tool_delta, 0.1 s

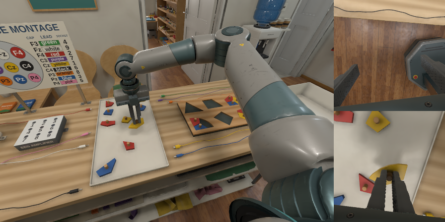R -137 467 469, -1 100 0, 94 1 34, 12. L -521 330 11, 0 100 0, 88 0 48, 128. Base. Head -29 41. Camera 557, 0 66 75, 100 0 0

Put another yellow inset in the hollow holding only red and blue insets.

R485568500499500539495 L500500500500500500500 B500500500
